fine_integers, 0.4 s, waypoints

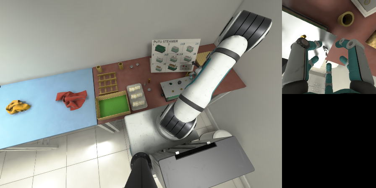R 379 -424 128, 0 0 -100, -51 -86 0, 69, tips 0 -43 146, 40 -13 146, 25 34 147, -24 34 146, -39 -13 147. Base. Camera 1 167 936, 41 -11 -90, -27 -96 0
37902,-42381,12834,30278,-8220,-30,6894,0,-4349,14601,3971,-1293,14649,2489,3429,14657,-2448,3358,14637,-3915,-1271,14653,0,0,0

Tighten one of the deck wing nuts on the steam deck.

37718,-42974,13008,30268,-8227,-22,6858,0,-4186,14613,4021,-1315,14658,2440,3425,14645,-2495,3402,14634,-3985,-1288,14649,2,1,0
